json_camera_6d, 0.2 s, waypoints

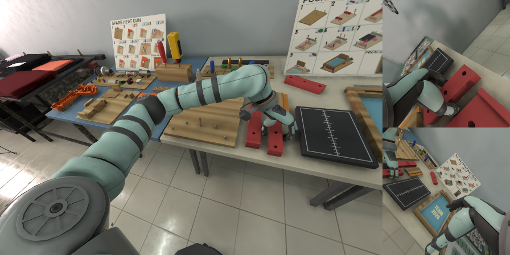R 480 -3 127, 16 67 72, 26 -74 62, 81, tips 13 -10 103, 18 89 104, 3 90 105. L 264 24 457, 15 67 73, -92 -16 34, 45, tips 12 -11 105, 20 -68 105, 6 -68 106. Base. Head 36 35. Camera 1251, -16 -67 -72
{"right": {"position": [0.480, -0.003, 0.127], "rotation": [-0.953, -0.089, 0.291, 0.260, -0.737, 0.625], "gripper": 0.081, "thumb": [0.013, -0.010, 0.103], "index": [0.018, 0.089, 0.104], "middle": [0.003, 0.090, 0.105]}, "left": {"position": [0.264, 0.024, 0.457], "rotation": [-0.350, 0.724, -0.595, -0.924, -0.164, 0.345], "gripper": 0.045, "thumb": [0.012, -0.011, 0.105], "index": [0.020, -0.068, 0.105], "middle": [0.006, -0.068, 0.106]}, "base": [0.000, 0.000, 0.000], "head": [0.632, 0.604]}

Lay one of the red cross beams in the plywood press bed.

{"right": {"position": [0.480, -0.003, 0.127], "rotation": [-0.952, -0.089, 0.292, 0.260, -0.736, 0.625], "gripper": 0.081, "thumb": [0.013, -0.010, 0.103], "index": [0.018, 0.089, 0.104], "middle": [0.003, 0.090, 0.105]}, "left": {"position": [0.264, 0.023, 0.457], "rotation": [-0.350, 0.724, -0.595, -0.924, -0.164, 0.344], "gripper": 0.037, "thumb": [0.012, -0.016, 0.105], "index": [0.020, -0.064, 0.105], "middle": [0.006, -0.064, 0.106]}, "base": [0.000, 0.000, 0.000], "head": [0.632, 0.604]}
